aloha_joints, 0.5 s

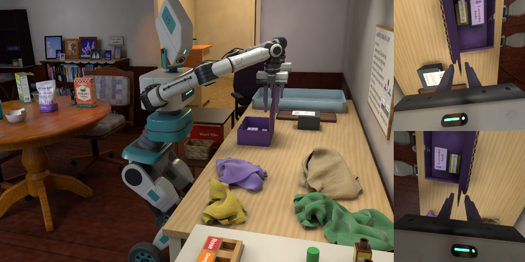R joints 116 15 -99 48 -70 105 -56, 576 -156 186, 0 0 -100, 100 -1 0, 34. L joints 113 11 -92 45 -76 107 -54, 577 128 187, 0 0 -100, -100 0 0, 35. Torso joints 210. Base. Camera 722 -1744 609, -28 91 -31, 96 29 -3
[1.965, 0.185, -1.606, 0.778, -1.319, 1.873, -0.950, 0.27, 2.016, 0.257, -1.732, 0.832, -1.216, 1.829, -0.978, 0.26, 0.210, 0.000, 0.000, 0.000]

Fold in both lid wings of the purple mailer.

[1.965, 0.188, -1.605, 0.783, -1.319, 1.870, -0.947, 0.00, 2.015, 0.256, -1.732, 0.832, -1.217, 1.829, -0.979, 0.00, 0.210, 0.000, 0.000, 0.000]
